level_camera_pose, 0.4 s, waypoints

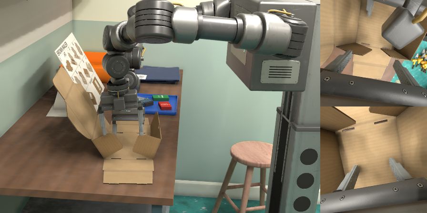R -86 635 1503, 2 94 -34, -100 0 -7, 75. L -97 546 1396, 12 99 0, 99 -12 6, 104. Base. Camera 653, 1 32 95, 100 -4 0
R478659626502594466400500493075 L476637599512599500599488506104 B500500500

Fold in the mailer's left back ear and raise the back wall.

R478662626503594466400500492076 L480642599502600500600498506087
